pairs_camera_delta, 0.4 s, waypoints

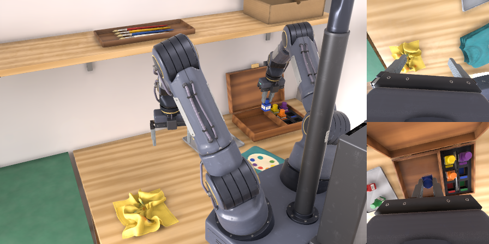R 389 -105 1763, -5 71 70, 96 -17 24, 23. L -40 64 1317, 1 82 58, 99 -8 9, 110. Base. Camera 962, -2 -86 -51

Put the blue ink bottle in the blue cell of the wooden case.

R: position x=+126 y=-13 z=+45 rotation rx=+0.1 ry=+2.4 rz=+1.2 grip=-4 | L: position x=+0 y=+0 z=+0 | base forward=+0 left=+0 turn_left=+0.0
